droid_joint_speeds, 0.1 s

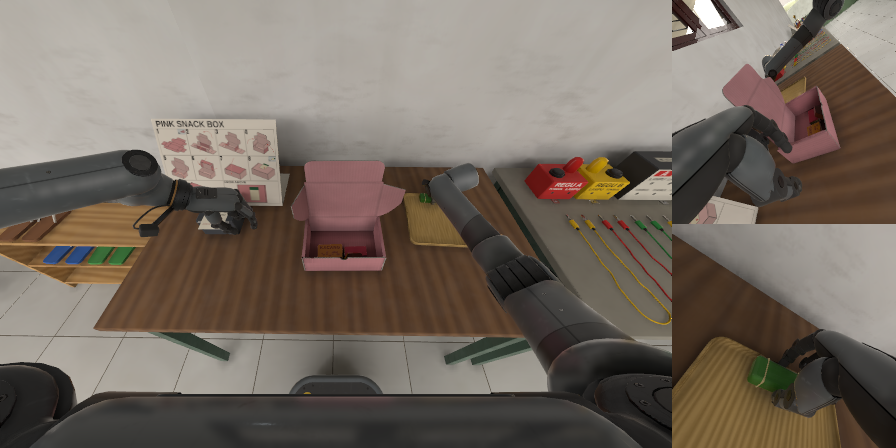R joints 40 29 -24 50 22 -49 32, 738 -369 807, 1 -1 -100, 96 -26 1, 12, tips 16 37 124, 27 86 125, 6 44 75, -13 40 67. L joints 59 99 -71 122 139 -37 -62, 477 233 975, 7 -20 -98, -33 92 -21, 19, tips 17 -22 124, 26 -71 125, 6 -44 75, -13 -40 67. Torso joints 678. Base. Head 0 52. Camera 125 1 1426, 62 0 -78, 0 -100 0

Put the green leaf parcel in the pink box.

[-0.04, 0.04, 0.03, 0.14, -0.01, -0.09, 0.02, 1.00, -0.001, 0.035, -0.009, -0.010, -0.049, 0.000, 0.000, -0.001, -0.013, 0.001, 0.000, -0.021, -0.01, 0.02, 0.00, 0.02, 0.02, 0.00, -0.02, 0.81, 0.000, 0.000, 0.000, 0.000, 0.000, 0.000, 0.000, 0.000, 0.000, 0.000, 0.000, 0.000, 0.000, 0.000, 0.000, 0.00, 0.00, 0.00]
